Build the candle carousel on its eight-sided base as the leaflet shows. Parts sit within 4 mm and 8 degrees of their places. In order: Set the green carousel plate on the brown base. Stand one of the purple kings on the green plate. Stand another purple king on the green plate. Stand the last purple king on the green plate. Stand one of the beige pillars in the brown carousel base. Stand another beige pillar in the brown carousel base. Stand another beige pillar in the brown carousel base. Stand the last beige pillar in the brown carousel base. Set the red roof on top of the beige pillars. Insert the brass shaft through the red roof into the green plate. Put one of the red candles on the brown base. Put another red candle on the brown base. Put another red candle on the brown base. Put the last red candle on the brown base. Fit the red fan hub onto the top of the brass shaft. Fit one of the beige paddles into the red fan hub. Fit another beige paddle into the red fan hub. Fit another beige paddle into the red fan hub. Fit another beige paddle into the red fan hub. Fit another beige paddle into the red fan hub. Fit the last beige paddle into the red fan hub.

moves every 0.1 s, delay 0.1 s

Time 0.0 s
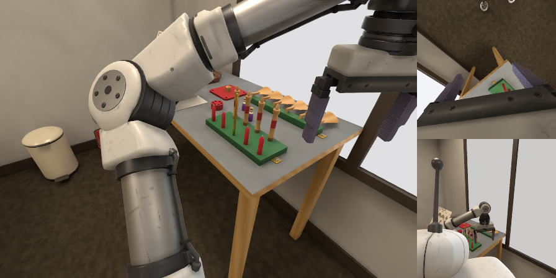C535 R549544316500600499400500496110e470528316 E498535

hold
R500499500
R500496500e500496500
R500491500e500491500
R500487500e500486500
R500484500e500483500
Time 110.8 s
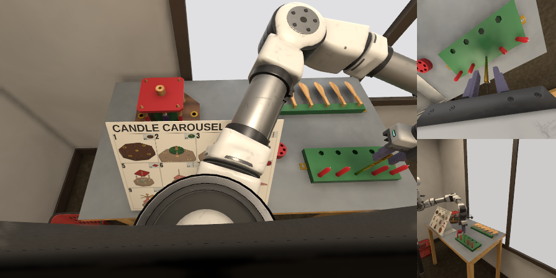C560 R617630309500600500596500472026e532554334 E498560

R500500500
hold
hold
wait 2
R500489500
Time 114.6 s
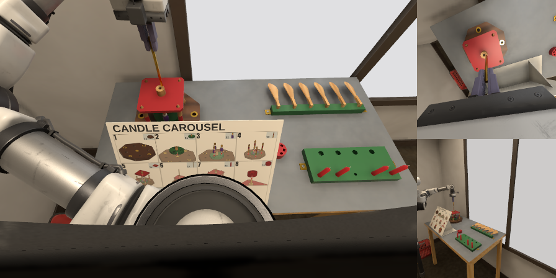C560 R459585369500600500600500492007e418548292 E498560

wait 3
R500500500
hold
hold
R499504500
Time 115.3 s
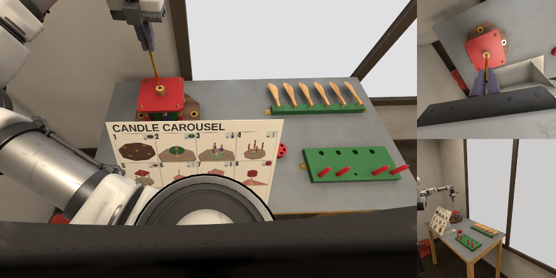C560 R457585370500600500600500492007e418546291 E498560

R498508499501500499500
R498509499
R499508499
R500512500
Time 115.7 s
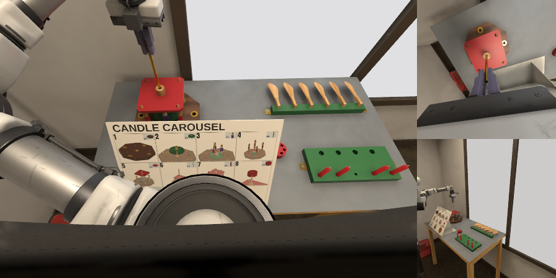C560 R457588369501600501600499492007e417548290 E498560

R500519500
R499526500
R499530500
R500532500
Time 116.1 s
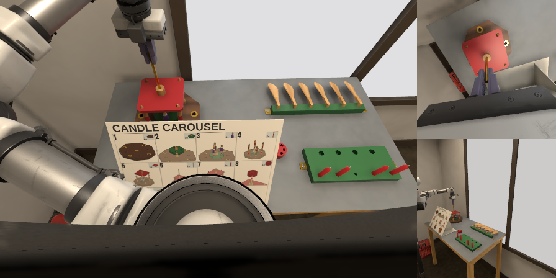C560 R457595369501600501600499492007e416552290 E498560

R500531500
R500526500
R499519500
R499509500
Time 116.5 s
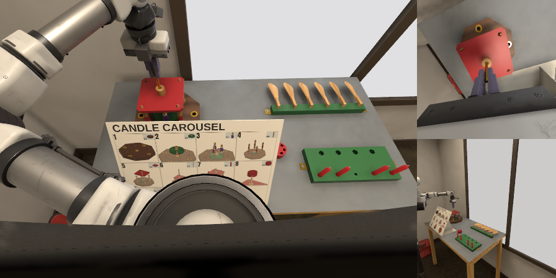C560 R457609369501600501600499492007e414558289 E498560

R500503500
hold
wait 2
R500502500
R501504500
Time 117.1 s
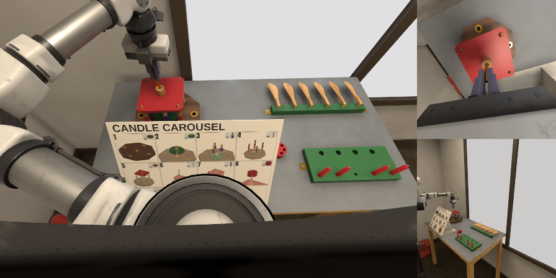C560 R457611369501600501600499492007e414559289 E498560

R501506500
R500507500
R500510500
R500512500
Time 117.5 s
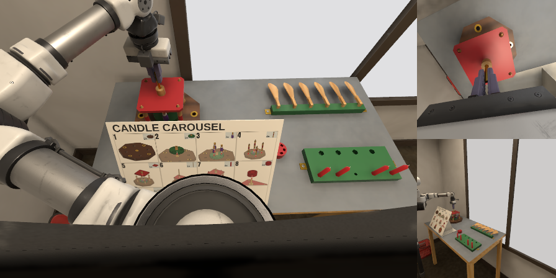C560 R457614369501600501600499492007e414560289 E498560

R500512500
R499511500
R499507500
hold
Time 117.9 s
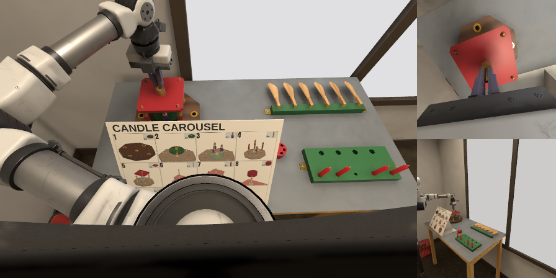C560 R457618369501600501600499492007e413562289 E498560

hold
R500501500500500500515
hold
hold
hold
